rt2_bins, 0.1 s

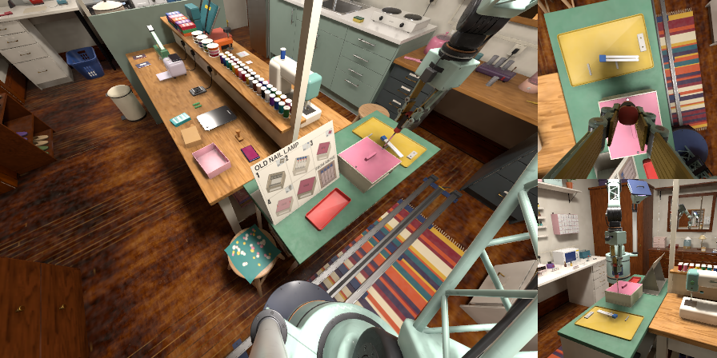R 867 58 1074, 0 0 -100, -70 -72 0, 31. Base. Camera 41 245 1565, 48 27 -84, 50 -87 0

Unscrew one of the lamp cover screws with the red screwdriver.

0 128 128 128 128 128 97 255 128 128 128
